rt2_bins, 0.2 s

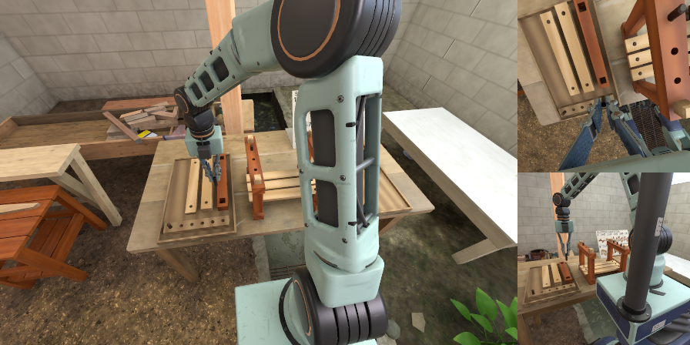R 446 212 949, 0 0 -100, -1 -100 0, 11. Base. Camera -3 123 1457, 65 -10 -75, -15 -99 0

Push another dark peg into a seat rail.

0 142 97 147 128 128 128 255 128 128 128
